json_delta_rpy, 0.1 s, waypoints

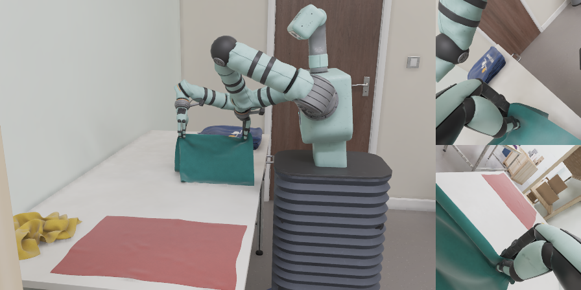R 560 -93 975, 1 0 -100, -3 100 0, 0, tips 13 34 104, 18 41 105, 4 41 105. L 300 -100 976, 0 -1 -100, -3 100 -1, 0, tips 11 -32 104, 18 -40 105, 4 -42 105. Base. Camera 167 1491 1359, 15 -96 -25, -99 -15 0

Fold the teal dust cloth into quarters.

{"right": {"position": {"x": -1.7, "y": 1.4, "z": 34.2}, "rotation": {"roll": -0.5, "pitch": 0.6, "yaw": 1.8}, "thumb": {"thumb_x": 6.4, "thumb_y": 37.6, "thumb_z": -26.0}, "index": {"index_x": -3.0, "index_y": -26.6, "index_z": -16.9}, "middle": {"middle_x": 0.5, "middle_y": -13.7, "middle_z": -8.4}}, "left": {"position": {"x": 7.7, "y": 0.0, "z": 33.1}, "rotation": {"roll": 0.5, "pitch": 0.1, "yaw": 2.4}, "thumb": {"thumb_x": 8.0, "thumb_y": -38.8, "thumb_z": -25.3}, "index": {"index_x": -3.8, "index_y": 25.7, "index_z": -16.7}, "middle": {"middle_x": 1.0, "middle_y": 14.2, "middle_z": -8.7}}}
